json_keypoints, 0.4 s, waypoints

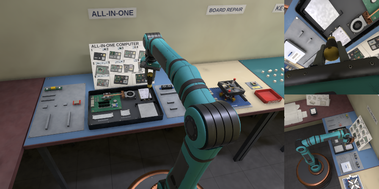R 554 86 179, 0 0 -100, 37 93 0, 31. Camera -293 213 786, 75 -8 -65, -7 -100 3
{"arm": {"points": [553.9, 86.0, 299.1, 544.1, 62.1, 179.2, 563.1, 109.2, 179.0]}}

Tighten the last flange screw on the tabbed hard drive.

{"arm": {"points": [558.6, 87.6, 296.9, 537.5, 85.7, 177.0, 578.7, 89.8, 176.8]}}
